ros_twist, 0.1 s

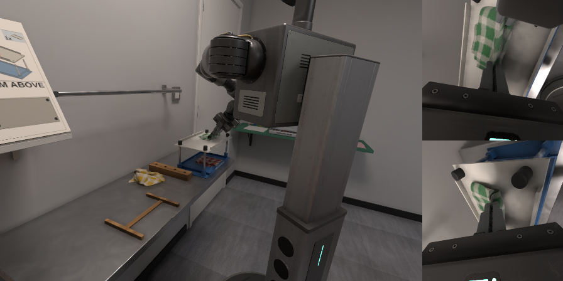R 605 -99 193, 37 52 -77, -65 -45 -61, 3. L 557 -27 194, 61 18 -77, -65 -44 -62, 4. Base. Camera -442 615 487, 82 -51 -28, -51 -86 7

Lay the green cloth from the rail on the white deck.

right_twist: {linear: {x: -0.021, y: -0.018, z: -0.014}, angular: {x: 0.02, y: -0.04, z: -0.01}}
right_gripper: {position: 0.004}
left_twist: {linear: {x: -0.027, y: -0.011, z: -0.013}, angular: {x: 0.07, y: -0.08, z: -0.01}}
left_gripper: {position: 0.004}
cmd_vel: {linear: {x: 0.000, y: 0.000}, angular: {z: 0.00}}
